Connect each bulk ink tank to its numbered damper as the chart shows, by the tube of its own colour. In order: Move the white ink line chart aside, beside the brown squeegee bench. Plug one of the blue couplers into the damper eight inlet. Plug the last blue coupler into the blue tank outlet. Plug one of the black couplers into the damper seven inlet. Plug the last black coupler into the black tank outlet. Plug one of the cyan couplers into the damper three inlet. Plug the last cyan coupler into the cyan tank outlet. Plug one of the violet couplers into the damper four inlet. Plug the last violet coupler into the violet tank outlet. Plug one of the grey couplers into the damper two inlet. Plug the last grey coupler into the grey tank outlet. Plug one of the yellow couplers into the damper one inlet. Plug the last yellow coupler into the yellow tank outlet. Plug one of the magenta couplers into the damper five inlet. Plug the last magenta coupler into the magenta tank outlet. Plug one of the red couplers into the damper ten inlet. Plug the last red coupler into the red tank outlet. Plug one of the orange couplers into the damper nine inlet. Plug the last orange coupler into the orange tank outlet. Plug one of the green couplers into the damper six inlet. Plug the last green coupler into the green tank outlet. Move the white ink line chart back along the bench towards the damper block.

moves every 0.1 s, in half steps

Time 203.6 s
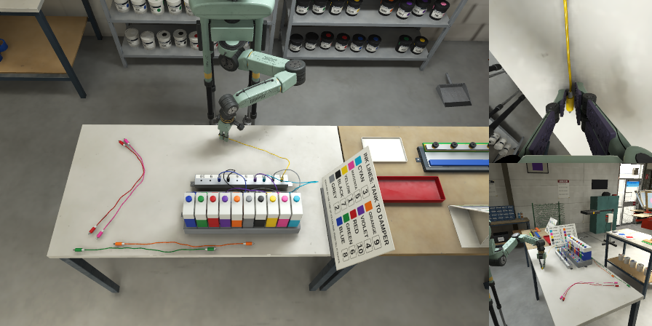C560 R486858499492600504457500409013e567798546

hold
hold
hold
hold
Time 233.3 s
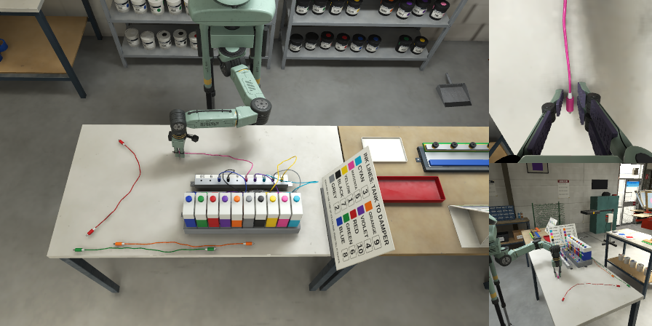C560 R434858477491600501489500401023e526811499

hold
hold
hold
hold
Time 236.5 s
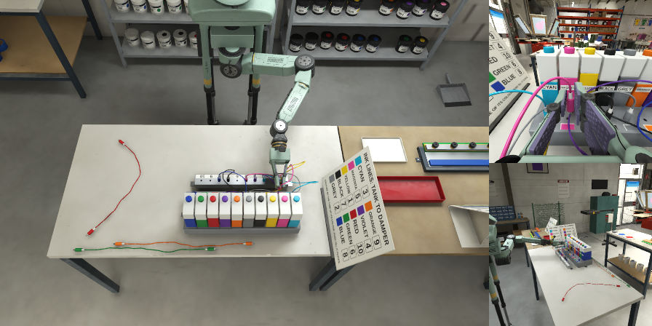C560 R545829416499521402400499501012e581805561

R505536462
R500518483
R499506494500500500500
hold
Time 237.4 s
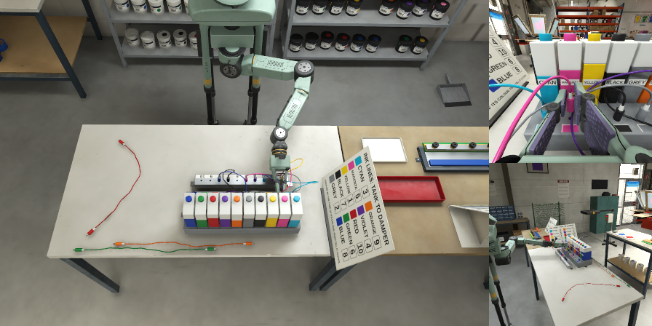C560 R546834413499521402400500501012e581810556

R500502500
hold
hold
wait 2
R504506498
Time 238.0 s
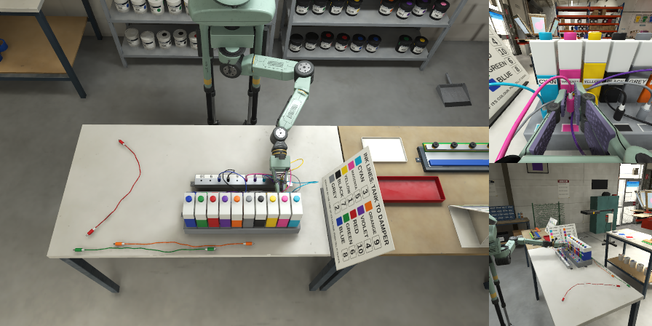C560 R546834413499521402400500501012e581810556

R508510499
R506512499
R501512498
R493508500
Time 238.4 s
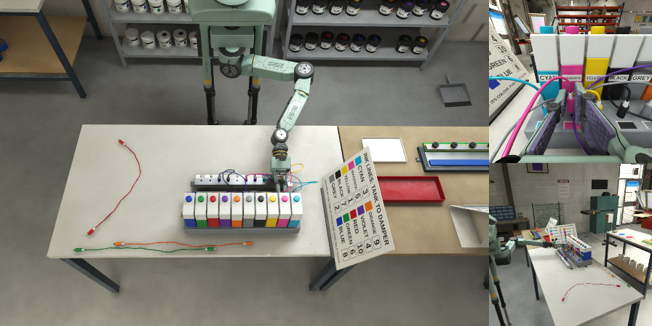C560 R546837413499521402400500501012e581812556

R483502503
R481500503
R483500503
R486500502
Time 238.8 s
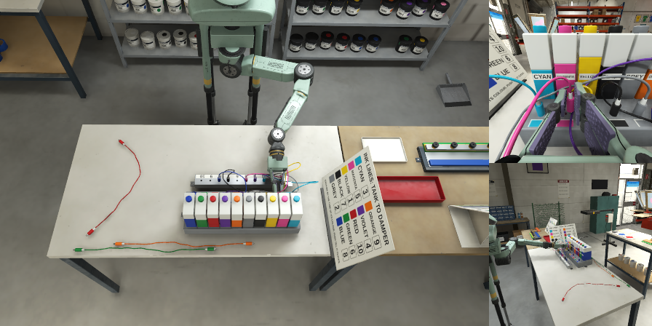C560 R543837414499521402400500501012e581812555

R489500502
R493500500
R498500499
R508500499
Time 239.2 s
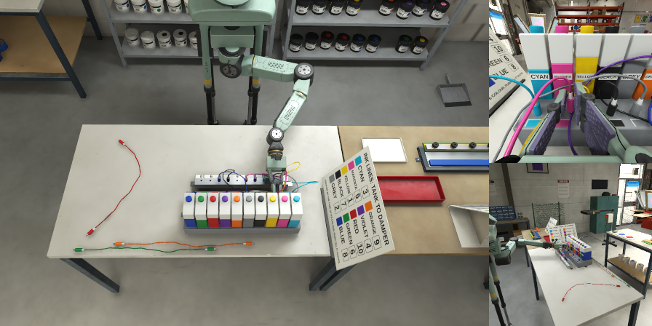C560 R542836414499521402400500501012e581813555

R517500497
R519500497
R517502497
R511502498
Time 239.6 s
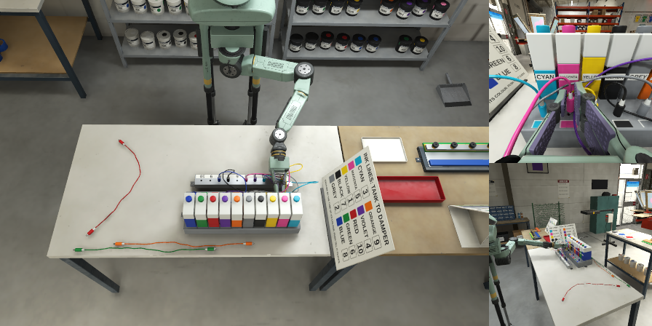C560 R545837413499521402400500501012e581812556

R506502499
R501506498
R500512500
R500516507
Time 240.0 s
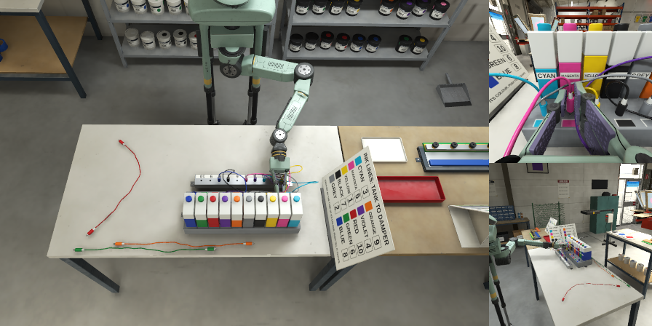C560 R546837413499520402400500501012e581813556

R501522513502500501500
R502526511506500502500
R501532506509498501500
R501546498512498501500
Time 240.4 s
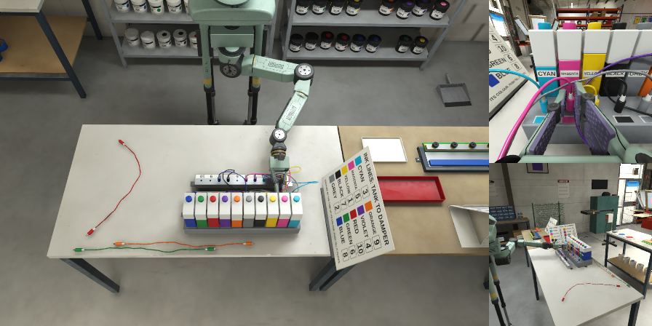C560 R545838415500520402400501500012e581816557

R501558496516500501500
R503558495
R502552497
R501530498506498502500
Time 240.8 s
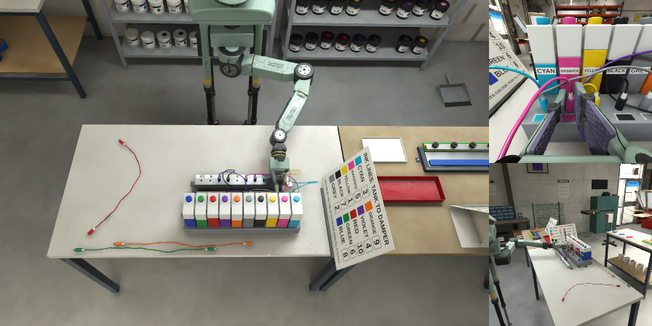C560 R545839414499521402400501501012e581815556

R503512500503498502500
R502502501502500501500
R502496501
R502494501500500500500
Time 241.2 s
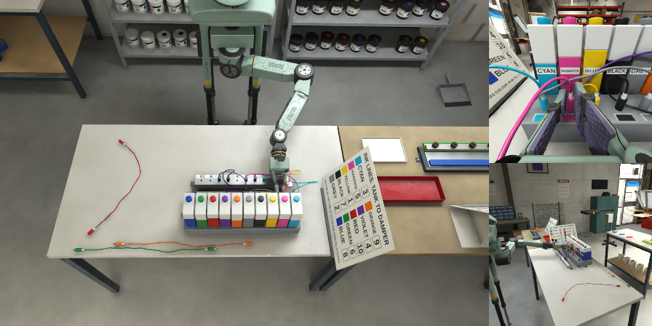C560 R546839414499521402400500501012e581814557

hold
hold
R500500500500500500500
hold
hold
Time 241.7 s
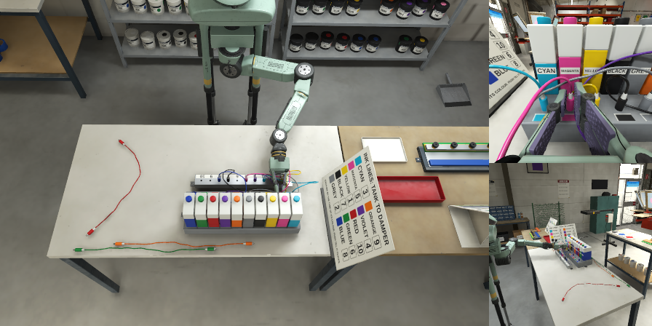C560 R546839414499522402400500501012e581814557

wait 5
R500500500500500500511
hold
hold
hold
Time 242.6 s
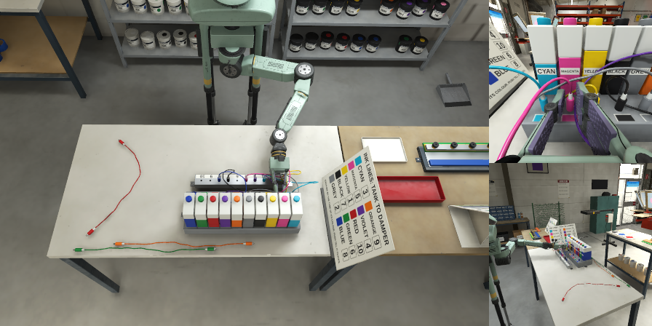C560 R546839414499522402400500501022e581814557

hold
hold
R500500503
R499492519
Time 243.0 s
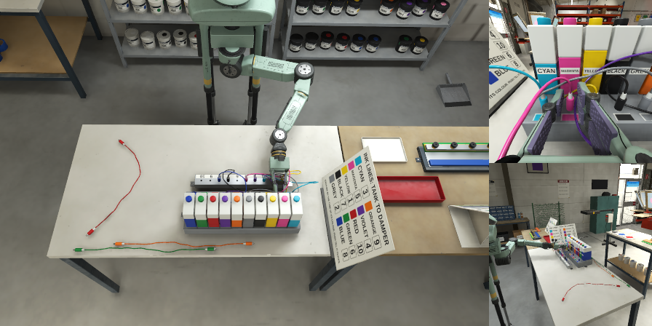C560 R546839415499522402400500501023e581814557

R492480539502498504500
R480464564507498507500
R465454581514498512500
R449450587521496519500
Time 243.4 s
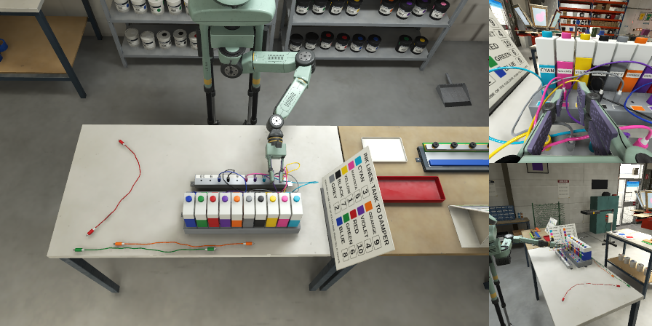C560 R540831430499528404400493499023e582803566

R430448586526494523500e476394544
R415456577527492524500e484444523
R404468567527490524500e499498492
R389480557528490522500e499518456
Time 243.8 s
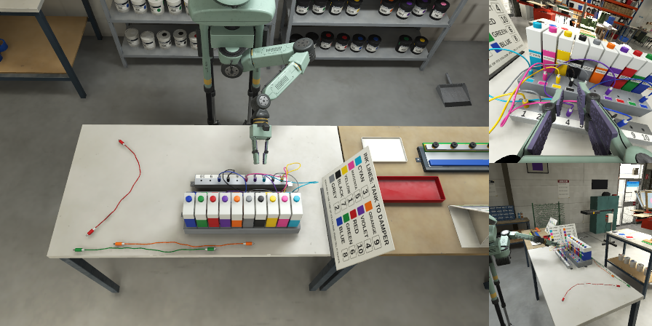C560 R522822446499546411403477489023e579790572

R381492548528490522500e489506429
R375502539527490521500e476502405
R377506533527488521500e464498392
R372510533527486521500e452500381
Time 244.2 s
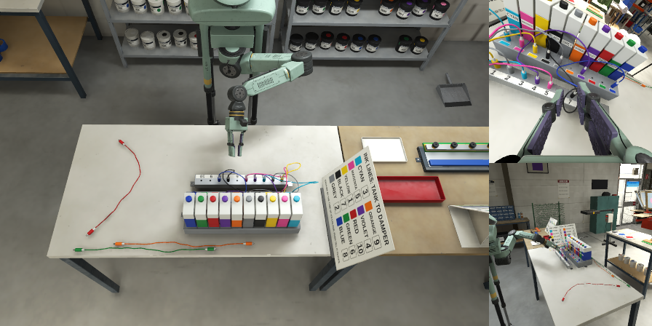C560 R496823454498562422410465475023e575791553

R378508532526486518500e438490386
R378508532526486518500e428502384
R378508532526484518500e417500388
R375512532527482517500
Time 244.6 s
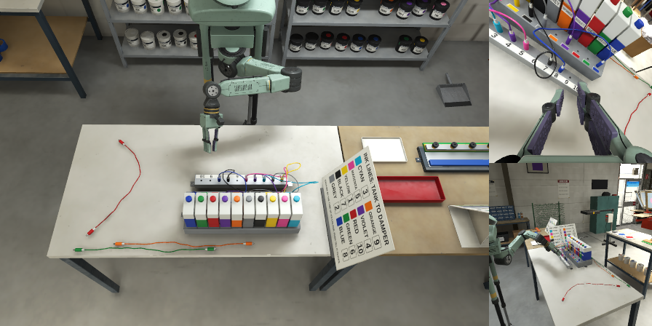C560 R469825461497576435419460457023e560790528

R379510530527482514500
R378508532527482514500e392510410
R378508532527482514500
R377510533527484514500
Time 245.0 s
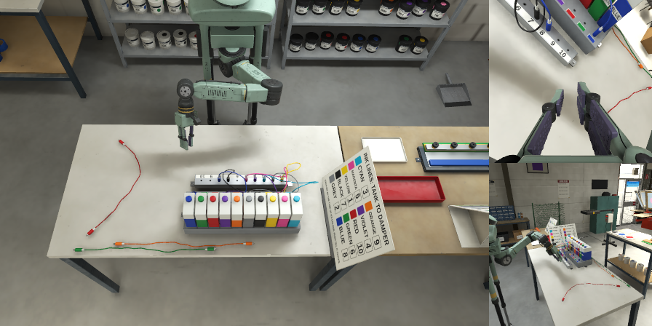C560 R443827468497587451430463439023e536790509

R375508535525486510500
R375508535525492506500e381496461
R377508533527498504500e381498471
R378508532525500503500e381504478
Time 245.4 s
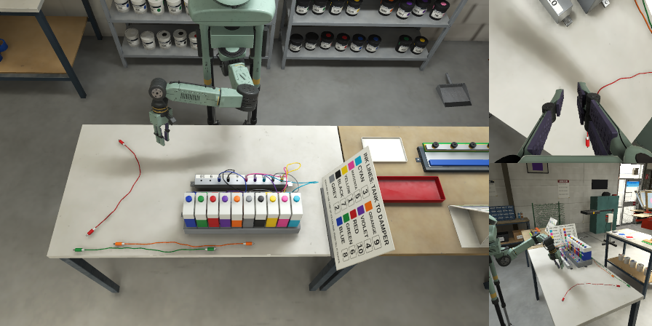C560 R416828475496595469435474429023e510789500

R378508532525500503500e378510486
R377508533525502503500e379510496
R381510531525502503500e383506506
R381508531525502503500e380510514
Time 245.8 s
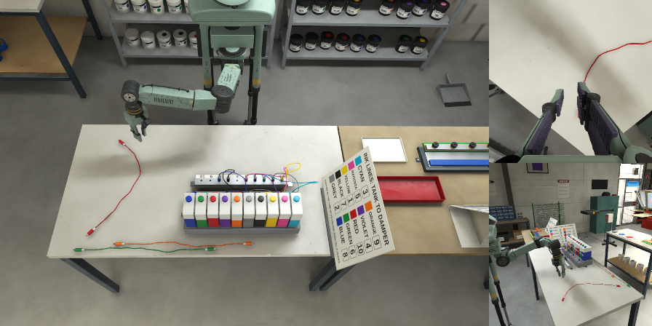C560 R390830482495599488435488425023e483791499

R381512531525502503500e377518522
R390524528520502502500e388526527
R411532523518500503500e410528527
R442530513510500502500
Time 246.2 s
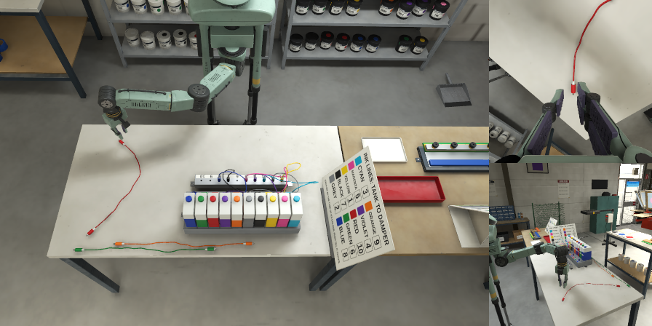C560 R368835488495600505435500424023e458796505

R469526505505500503500
R488514499
hold
R501500498
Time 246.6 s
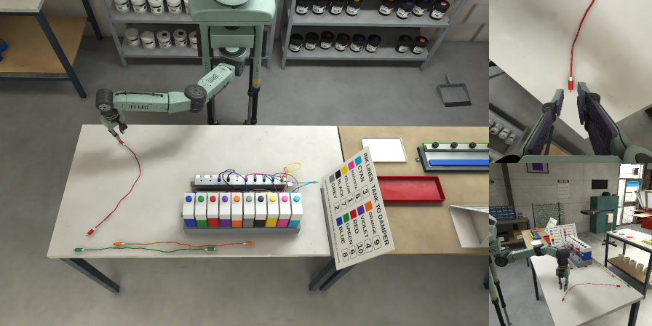C560 R365838489493600506435500424023e455798506

hold
hold
R500504500
R500522500
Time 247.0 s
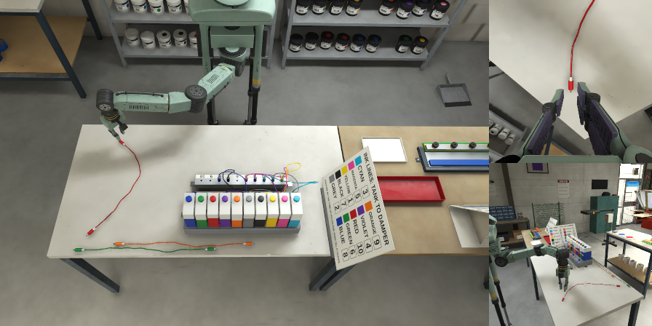C560 R365839489493600506435500424023e455798506

R500542500
R501562498
R501570498
R500562500e507526490
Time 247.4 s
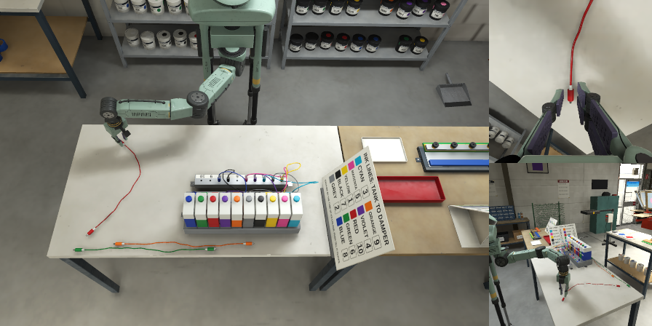C560 R366852488493600506435500424023e457805503

R499550502e505520493
R500530500e505510496
R501518498e502508497
hold
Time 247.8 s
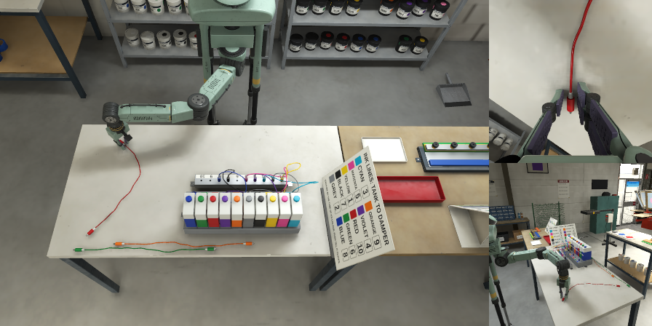C560 R365858488493600506435500424023e458808502

hold
R500502500
hold
R500502500500500500476
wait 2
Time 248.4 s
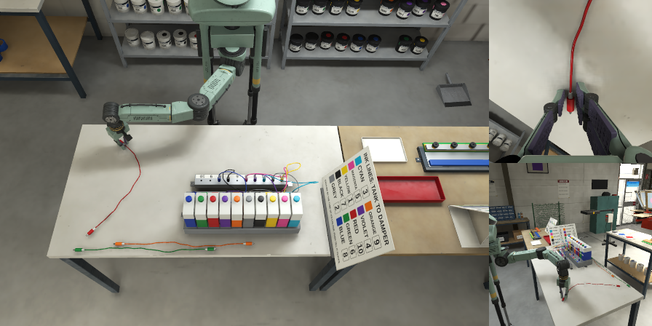C560 R365858488493600505435499424016e458808502

hold
hold
hold
hold
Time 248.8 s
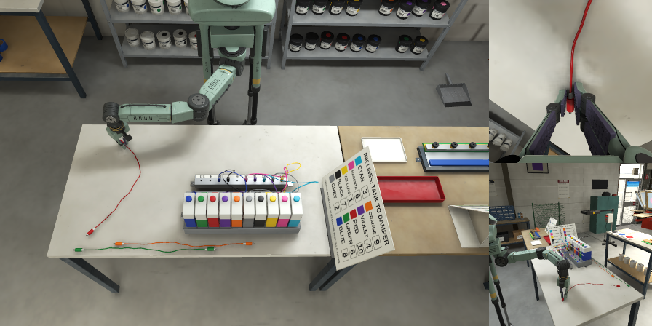C560 R365858488493600505435499424012e458808502

hold
R502498501
R506482499498500499500
R512460494493502500500
